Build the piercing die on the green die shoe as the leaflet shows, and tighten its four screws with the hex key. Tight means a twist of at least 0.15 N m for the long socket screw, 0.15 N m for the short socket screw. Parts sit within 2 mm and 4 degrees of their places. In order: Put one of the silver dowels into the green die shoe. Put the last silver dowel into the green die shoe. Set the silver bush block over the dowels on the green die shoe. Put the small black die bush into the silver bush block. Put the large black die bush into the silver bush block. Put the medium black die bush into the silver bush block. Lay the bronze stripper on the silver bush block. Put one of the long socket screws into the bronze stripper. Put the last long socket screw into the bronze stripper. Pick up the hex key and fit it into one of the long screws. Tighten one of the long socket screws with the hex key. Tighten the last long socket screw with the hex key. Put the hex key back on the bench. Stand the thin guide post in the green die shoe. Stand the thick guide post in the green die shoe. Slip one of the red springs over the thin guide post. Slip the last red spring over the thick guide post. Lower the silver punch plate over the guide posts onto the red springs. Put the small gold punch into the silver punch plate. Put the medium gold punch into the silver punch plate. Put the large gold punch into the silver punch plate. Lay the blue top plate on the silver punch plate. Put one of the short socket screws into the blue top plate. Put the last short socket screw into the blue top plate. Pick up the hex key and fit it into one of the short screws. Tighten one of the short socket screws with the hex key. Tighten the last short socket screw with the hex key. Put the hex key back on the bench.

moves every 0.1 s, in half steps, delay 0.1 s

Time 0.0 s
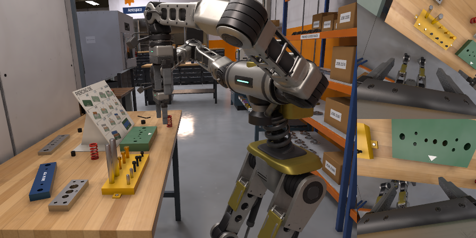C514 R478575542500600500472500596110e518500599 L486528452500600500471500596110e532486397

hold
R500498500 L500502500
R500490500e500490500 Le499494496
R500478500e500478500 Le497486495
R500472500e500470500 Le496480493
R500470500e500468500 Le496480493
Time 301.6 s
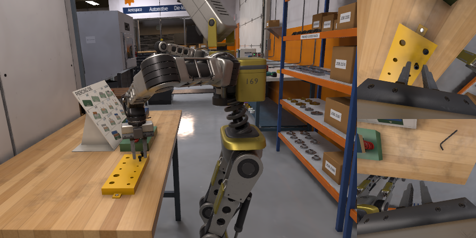C514 R476550634500600500473500596018e540513662 L459594483500600500598500519012e487512422

hold
hold
hold
L500480500
L500460502
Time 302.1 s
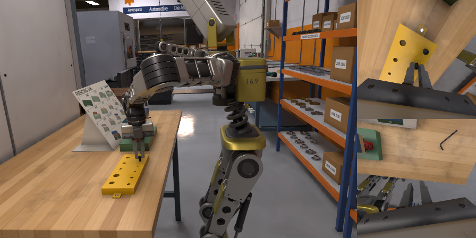C514 R476550634500600500473500596018e540513662 L459592483500600500598500519012e487512421

L497442513e498470509
L494436528
L489434554
L488436574
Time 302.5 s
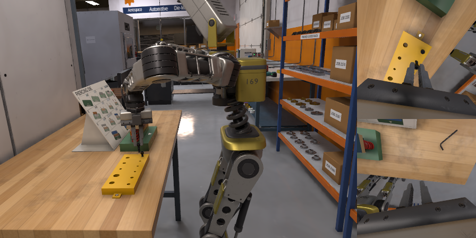C514 R477550634500600500473500596018e540513662 L458579489500600500598500519012e485505425

L484438587
L483438590
L484438587e462458576
L484438587
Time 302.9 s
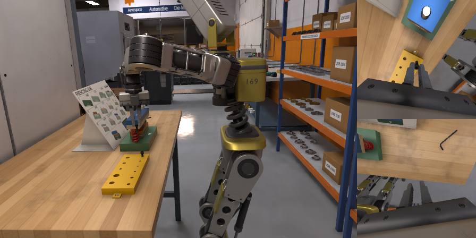C514 R476550634500600500473500596018e540513662 L455565508500600500598500519012e475497440

L484438587
L483438590
L483442590
L484452587
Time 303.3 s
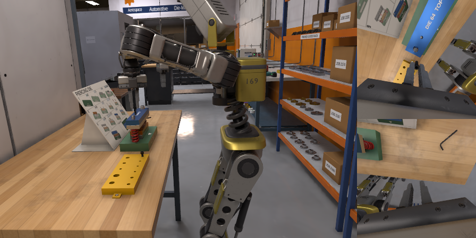C514 R476550634500600500473500596018e540513662 L451552528500600500598500519012e469491458

L486494575e487494572
L490536556e488510556
L494552528
L498546509
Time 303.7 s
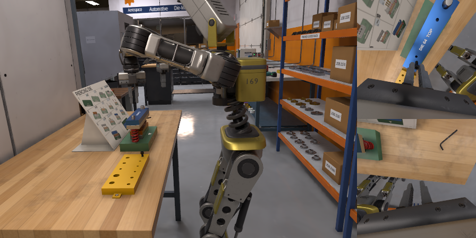C514 R476550634500600500473500596018e540513662 L449556540500600500598500519012e467492470

L500526500
hold
L500500500
hold
L500502498
L498508498498500500500
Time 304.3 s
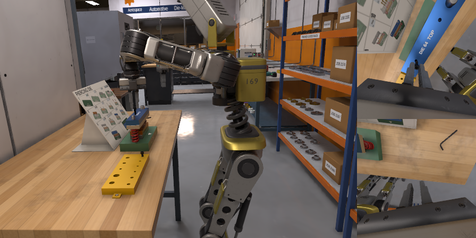C514 R476550634500600500473500596018e540513662 L449559540500600500598500519012e466494470

L498514498498500502500
L500516498498500502500
L500516498
L500518500
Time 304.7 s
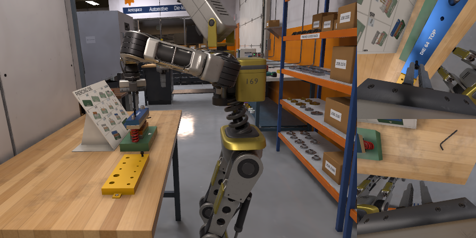C514 R476550634500600500473500596018e540513662 L449562539499600499598501519012e466495471

L500522500
L500522500
L500518500
L500510500
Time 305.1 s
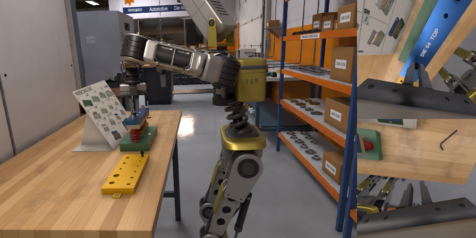C514 R476550634500600500473500596018e540513662 L449566540499600499598501519012e465498471

L500504500500502500500
L498502500500506500500
L498502500500512500500
L498502500500518500500
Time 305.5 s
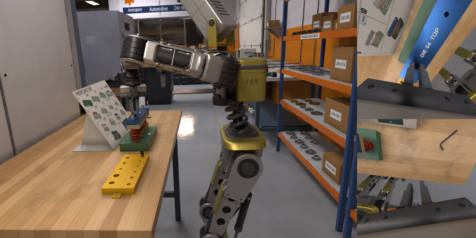C514 R477550634500600500473500596018e540513662 L449567539499600499599501516012e465498471

L498502500500520500500
L498502500500520500500e500498500
L498502500500520500500
L498502500500518500500
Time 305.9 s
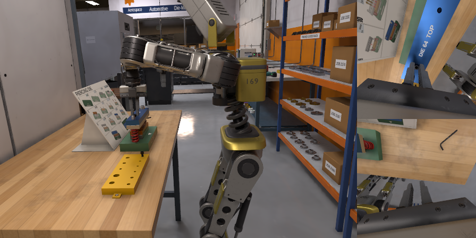C514 R477550634500600500473500596018e540513662 L449567539499600499600501501012e465498471

L498502500500514500500
L498502500500508500500
hold
hold
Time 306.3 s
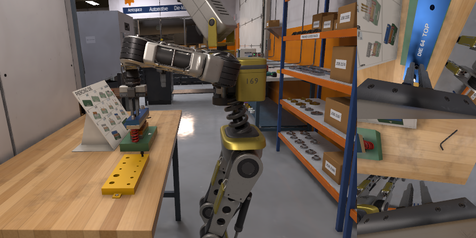C514 R477550634500600500473500596018e540513662 L449567539499600499600501493012e465499471

L498502500500500500511
hold
hold
hold
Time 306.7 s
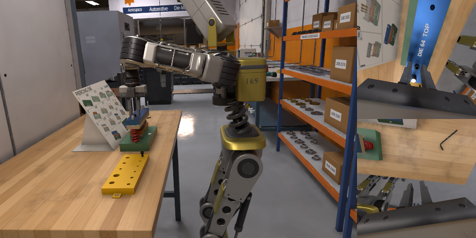C514 R476550634500600500473500596018e540513662 L449567540499600499600501493023e465499471

L500488500
L500468500
L500444498
L501422496e514462491
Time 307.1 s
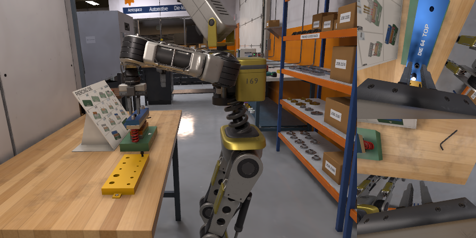C514 R476550634500600500473500596018e540513662 L449563539499600499600501493023e465496470

L507436474e516464472
L516478443e516482441
L520522422500500498506
L521554418
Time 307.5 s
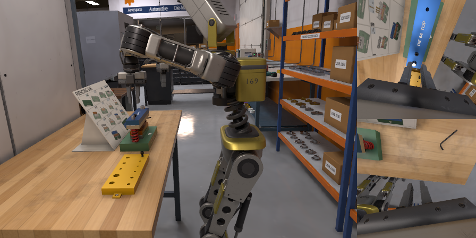C514 R476550634500600500473500596018e540513662 L451554531499600499600501493023e469492459

L520568422
L520572422
L520572422
L520572424e526532433
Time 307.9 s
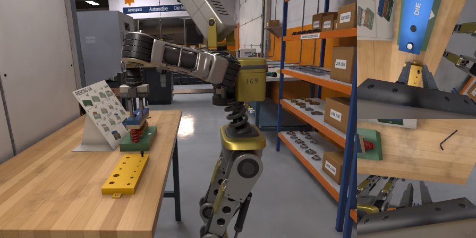C514 R476550634500600500473500596018e540513662 L455568514499600500600501493029e472500443

L519568426e529528438
L518562433500500498500e530528442
L514552444
L511538457
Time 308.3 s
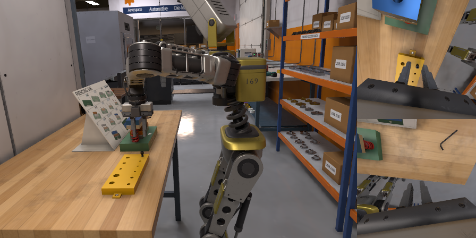C514 R476550634500600500473500596018e540513662 L459582499500600500600500493029e478506432

L507524474
L502510489500500500500
hold
hold
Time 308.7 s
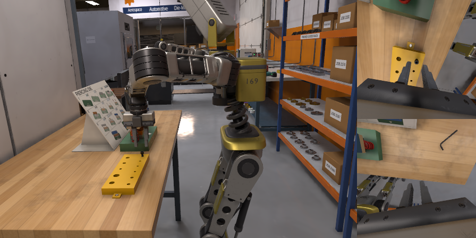C514 R476550634500600500473500596018e540513662 L460587494500600500600500493029e480508429

L500514500
L500530500
L500534500
L500528502
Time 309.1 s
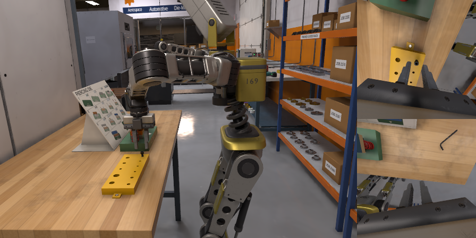C514 R476550634500600500473500596018e540513662 L460591494500600500600500493029e479511430

L500516502
L500506500
hold
L500500500500500500471
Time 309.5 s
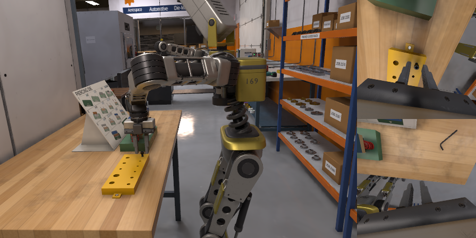C514 R476550634500600500473500596018e540513662 L460594494500600500600500493029e479512430

hold
hold
hold
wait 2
L500480500
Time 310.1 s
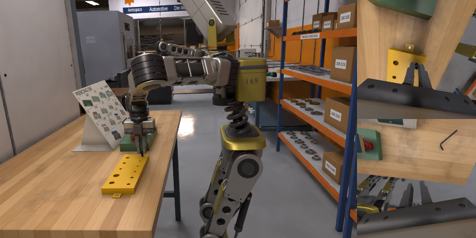C514 R476550634500600500473500596018e540513662 L460594494500600500600500493012e479512430

L500458500
L500438500e511466494
L500424500
L499408504
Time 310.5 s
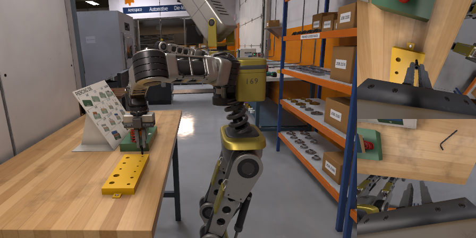C514 R476550634500600500473500596018e540513662 L460583494500600500600500493012e481505428

L500400510
L496408536
L491422563e474452551
L489448588e460458577
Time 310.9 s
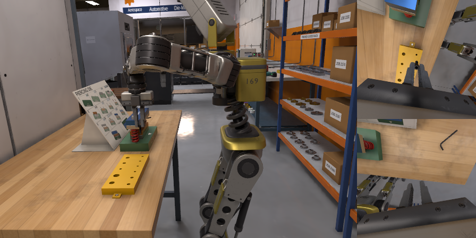C514 R477550633500600500473500596018e540513662 L459563499500600500600500493012e480496434

L488470603e454470590
L487482607e456482596
L487484607e463486600
L487486607e469492603
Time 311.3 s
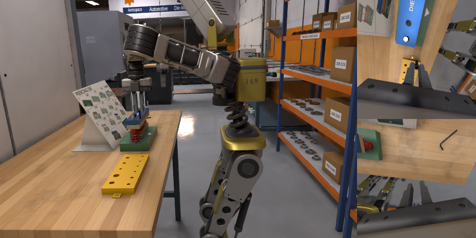C514 R476550634500600500473500596018e540513662 L457556521501600499600499493012e470491455

L487486609e478494603
L487484609e486498603
L485484608e493502606
L485484608e501504606
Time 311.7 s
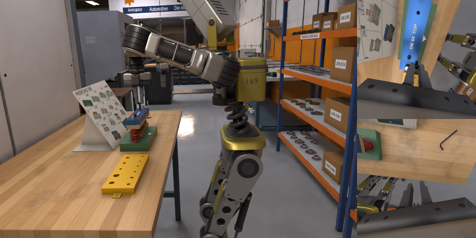C514 R476550634500600500473500596018e540513662 L454553545501600499600499493012e467491478

L486488605e507510607
L488504595e511518596
L490522576e512524581
L491536545e506524548
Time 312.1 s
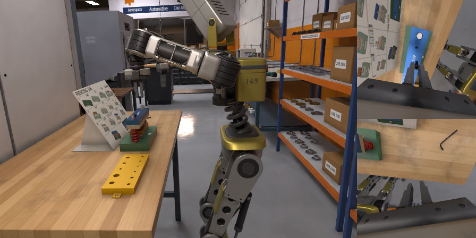C514 R476550634500600500473500596018e540513662 L452552567501600499600499493012e469494499

L496540517
L497526503
L498510498500500500500
hold
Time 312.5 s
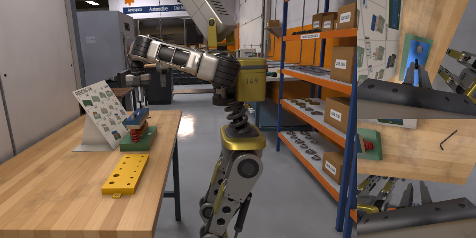C514 R476550634500600500473500596018e540513662 L451559571500600500600500493012e469497501

hold
L500506498500500502500
L500514500
L502516500498500502500
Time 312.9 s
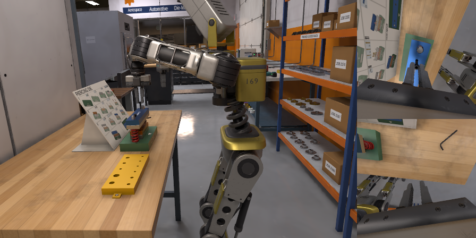C514 R476550634500600500473500596018e540513662 L451560570500600500600500493012e469498501

L502516500
L500520500
L500524500
L500522500
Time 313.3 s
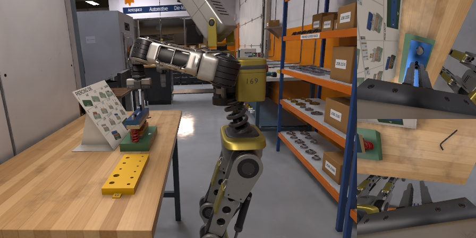C514 R476550634500600500473500596018e540513662 L451565570499600499600501493012e468500502

L500518500
L500512500
hold
L500502500500506500500
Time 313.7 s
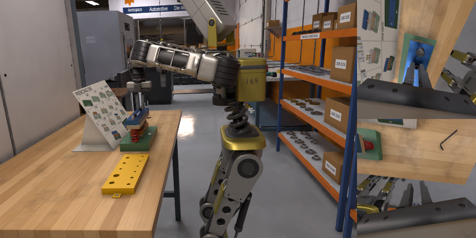C514 R477550634500600500473500596018e540513662 L451567570499600499600501493012e468501502

L500502500500512500500
L500502500502518500500
L500502500500522500500
L500502500500522500500
